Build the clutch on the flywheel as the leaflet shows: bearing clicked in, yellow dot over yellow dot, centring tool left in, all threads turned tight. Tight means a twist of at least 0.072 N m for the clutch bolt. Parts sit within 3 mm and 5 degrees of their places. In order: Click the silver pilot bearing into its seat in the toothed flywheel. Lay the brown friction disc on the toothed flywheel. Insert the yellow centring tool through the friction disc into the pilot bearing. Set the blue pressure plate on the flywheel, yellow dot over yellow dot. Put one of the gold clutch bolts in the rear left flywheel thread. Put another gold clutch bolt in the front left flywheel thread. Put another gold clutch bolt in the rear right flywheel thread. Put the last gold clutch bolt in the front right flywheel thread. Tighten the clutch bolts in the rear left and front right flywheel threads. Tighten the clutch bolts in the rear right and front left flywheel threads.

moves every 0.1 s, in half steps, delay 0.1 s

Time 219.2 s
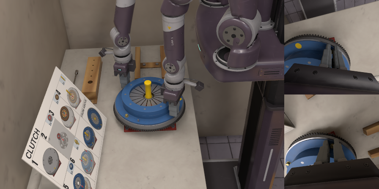C540 R467736543500600500526500596013e492614550 L515736498500600500451500413009e521610495

R503498506500594500500 L495498491500614502500
R507498507500614502500 L495498493500588502500
R508498505502612502500 L496498496498550502510
R508498503502586500500 L502498498498482500507
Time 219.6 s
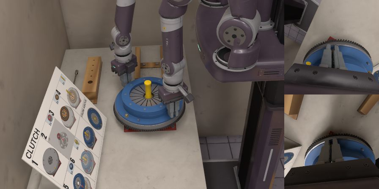C540 R468736544499600500581501559009e492613551 L514736498501600501406501465012e520610494

R506498503500548500510 L506500503500418500500
R500498500498480498507 L507500507500390500500
R496498496500418498500 L507498507500390500500
R495500493500388500500 L505498507500414500500
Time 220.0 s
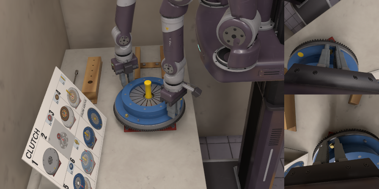C540 R468736544500600500587500549019e492613551 L515737498500600500441500419016e521610495

R497500494500388500500 L504498504500444500500
R498498496500414500500 L504500500500472500500
R500498496500444500500 L502500500500500500484
R502498498500472500500 L498498496500550500500
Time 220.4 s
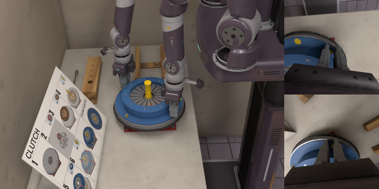C540 R467736543500600501533499594016e492614550 L515737499500600500474500403013e520610496

R502498500500498500484 L497498492500594500500
R502498502500548500500 L495498491500614502500
R504498504500594500500 L493498493498614502500
R505498507500614502500 L494498495498588502500
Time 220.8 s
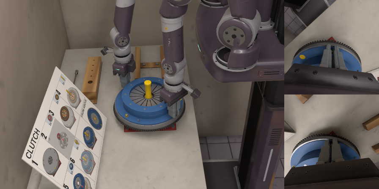C540 R468736543500600501548499587009e492614550 L515737498501600501419501441009e520610495

R507498507500614502500 L496498498498556502500
R508498505500588500500 L498498498500528502500
R506498503502558500500 L500498498500510500500
R504498502502530500500
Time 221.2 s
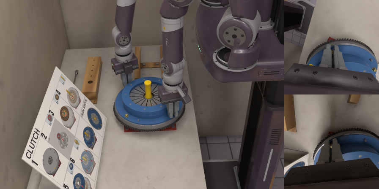C540 R469736544500600500594500534009e492613551 L514737497500600501403501474009e521610494

hold
R502498500
hold
R502498500500492500510 L500498500500490500510
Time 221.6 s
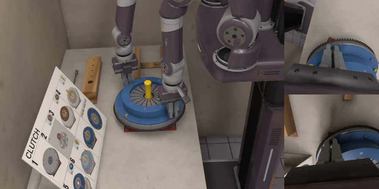C540 R469736544500600500597500526009e492613550 L514737497501600501403501475009e520610494

R498498498500452500507 L504498502500450500507
R496498498500408500500e500502500 L508498505500406500500e491498511
R494498495500386500500 L510498505500386500500
R497500494500388500500 L505500507500388500500
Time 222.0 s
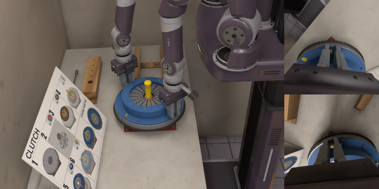C540 R468736544500600500575500566016e492613550 L515736498501600501425501433016e520610495

R499500494500414500500 L505500507500414500500
R500498496500444500500 L504498504500446500500
R502498498498472500500 L504498500500474500500
R502498500498500500484 L502500500500500500484
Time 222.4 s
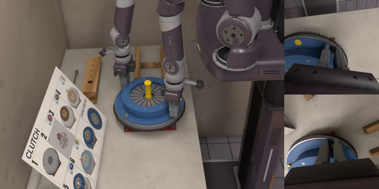C540 R467736542500600501527500596016e492614550 L515736499500600500473500404016e517609498

R504498504500548500500 L500500496500548500500
R505498507502594500500 L499498494500594500500
R505498507502614500500 L495498491500614500500
R508498505500612500500 L495498493500612502500
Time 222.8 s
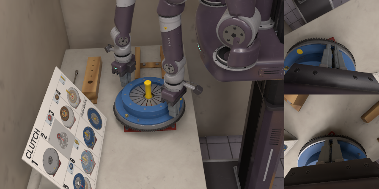C540 R468736543500600500567500575009e492614550 L515737498501600501434501425009e518610496

R508498505500586500500 L494498495500588502500
R506498503502548500510 L496498498498550502510
R500498500500480500507 L502498500498480500507
R496498498500416500500 L506498503500416500500
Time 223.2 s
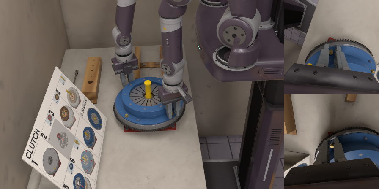C540 R469736544500600500594500534019e492613551 L514737497501600501406501467018e520610494

R494498495500388500500 L507498507500388500500
R497500494500388500500 L505498507500388500500
R499500494500414500500 L506500505500414500500
R500498496500444500500 L506500505500444500500
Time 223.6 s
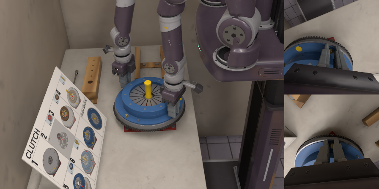C540 R467736543500600500543500590016e492614550 L515736498500600500457500410016e518609496

R502498498500472500500 L504498502500472500500
R502498500500498500484 L502498500500500500484
R504498504500548500500 L500500496500548500500
R505498507500594500500 L497500492500594500500
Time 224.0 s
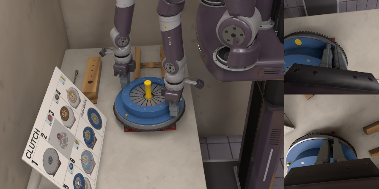C540 R468736543500600500532500595009e492614550 L515736499500600500467500405009e517609498

R505498507500614500500 L495500491500614502500
R507498507502612500500 L495500493500614502500
R508498505502586500500 L494500495498588502500
R506498503500548500510 L496500498498550500510
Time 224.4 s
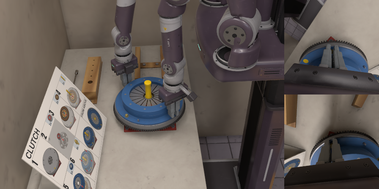C540 R469736544500600500593500538009e492613551 L514737498500600501408501461009e519610495

R500498500500480500507 L502500500498482500507
R494498497500416500500 L506498503498420500500
R495498493500388500500 L508498505500390500500
R497498494500388500500 L507498507500388500500
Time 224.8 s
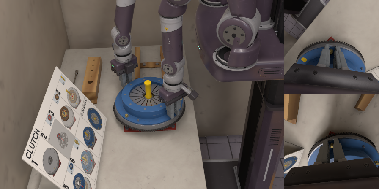C540 R468736544500600500575500567016e492613551 L514737498501600500425501434016e520610495

R499498494500414500500 L505498507500414500500
R500500496500444500500 L504498504502444500500
R502500498500472500500 L504500500502472500500
R502498500500500500484 L502500500502500500484
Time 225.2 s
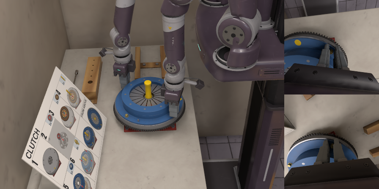C540 R467737542500600500527500596016e492614550 L515737499500600500473500404016e522610496

R504498504500548502500 L498498498500550500500
R503498506500592502500 L497498494500594500500
R505498507500614500500 L495498493500614500500
R507498507500612500500 L493498493500614500500
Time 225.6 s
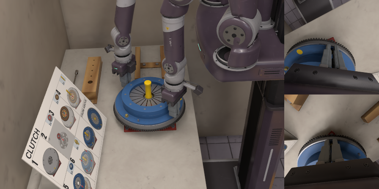C540 R468736543500600500566500575009e492614550 L515737498501600501434501425009e521610495

R506498505500586500500 L494498495500586502500
R504498502502548500510 L496498498498548502510
R500498500502480500507 L502498500498480502507
R496498498500416500500 L506498503500416502500
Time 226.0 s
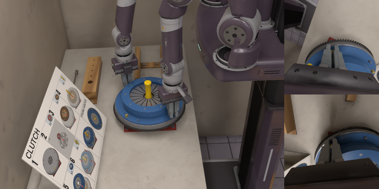C540 R469736544500600500594500534018e492613551 L514737497501600501406501467019e520610494

R496498496500388500500 L507498507500388500500
R497500494500388500500 L507500507500388500500
R498500496500414500500 L505500507500414500500
R500498496500444500500 L504498504500444500500
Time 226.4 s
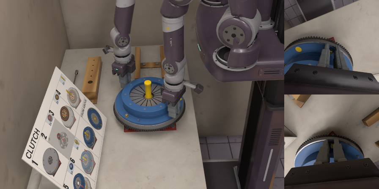C540 R467737543500600501538500593016e491614550 L515737499500600500462500407016e521610496

R500496498500472500500 L502498502500472500500
R502498500500500500484 L502500500500500500484
R504498504500548500500 L500500496500550500500
R503498506500594502500 L499500492500594500500
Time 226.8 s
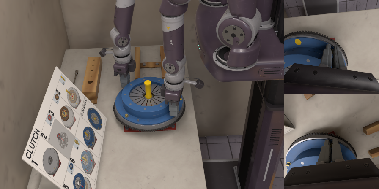C540 R467736543500600501532499595009e491614550 L515737499500600500468500405009e520610496

R505498507500614502500 L497498492500614500500
R508498505500612500500 L495498491500614500500
R508498505500586500500 L497498494498588502500
R506498503502556500500 L498498496498558502500
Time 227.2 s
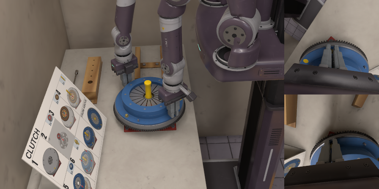C540 R468736544500600500590500543009e492613551 L514737498501600502410502456009e519610495

R504498502502528500500 L498498496498530502500
Le496500502
Le496500502
Le494500501
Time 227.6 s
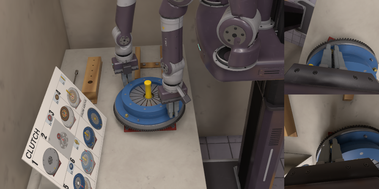C540 R469736544500600500597500526009e492613551 L514737498501600501404501474009e520610494

hold
R502498500500500500500
R502498500500492500510 L502498498500494500510
R498498498500450500507 L504498500500452500507
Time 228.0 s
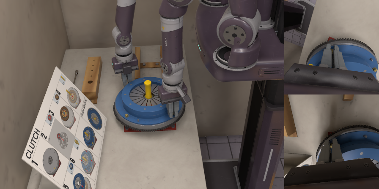C540 R469736544500600500596500526009e492613551 L514737498501600501404501473009e520610494

R496498498500408500500 L508500503500408500500
R496500496500388500500 L510500505500388500500
R497500494500388500500 L507498507498390500500
R499498494500414500500 L505498507500416498500
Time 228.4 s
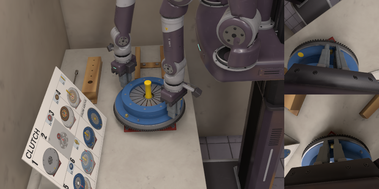C540 R468737543500600500559500581016e491614550 L515737498500600501442501419016e521610495

R500498496500444500500 L504500504500444500500
R500498498500472500500 L504500500500472500500
R502498500500500502484 L502498500500500500484
R504498504500548502500 L500498496500548500500
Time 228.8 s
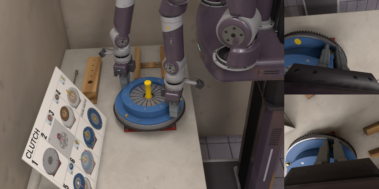C540 R467737542500600500527500596016e492614550 L515737499500600500474500404016e520610497

R504498504500592500500 L499498494500594500500
R507498507500614500500 L497498494500614500500
R508498505500612500500 L495498493500612502500
R508498503500586500500 L496498496500586502500
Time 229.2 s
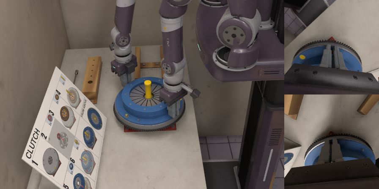C540 R468737544500600500581500559009e492614550 L514737498501600501419501441009e520610495

R506498503500548500510 L498498498500548502510
R500498500500480500507 L502498500500480500507
R496498498500418500500 L506498505500416500500
R497498494500388500500 L507500507500388500500
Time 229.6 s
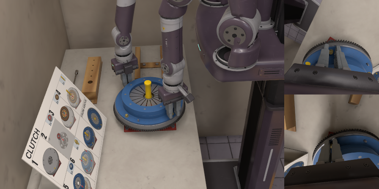C540 R468737544500600500587500549009e492613551 L514737498501600501412501452016e520610494

R497498494500388500500 L507500507500388500500
R499498494500414500500 L506498505500412500500
R500500496500444500500 L504498504500444500500
R500500498500472500500 L504500502500474498500
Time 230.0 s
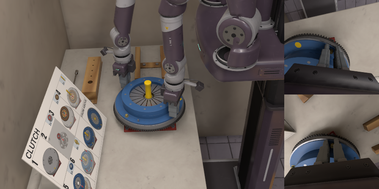C540 R467736542500600500534499594016e492614550 L515737499500600501467501406016e519610496

R502498500500498502484 L502500500500500500484
R504498504500548502500 L500498496500548500500
R503498506500594500500 L499498492500594500500
R505498507500614500500 L497498492500614502500
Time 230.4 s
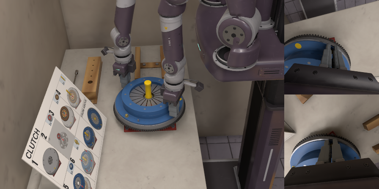C540 R468737543500600500549500587010e492614550 L515737499501600501451501413009e519610496

R507498507500612502500 L497498494500612502500
R506498505500586502500 L496498496498588502500
R504498502500548500510 L498498498498550502510
R500498500502480500506 L504498500498480500507
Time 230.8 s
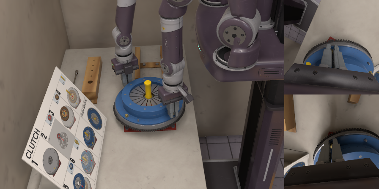C540 R469737544499600500594501534012e492614551 L514737498501600501406501466014e520610494

R496498498502416500500 L506498503500416500500
R495498493500388500500 L508498505500388500500
R497498494500388500500 L505498507500388500500
R500498496500414500500 L503500506500414500500
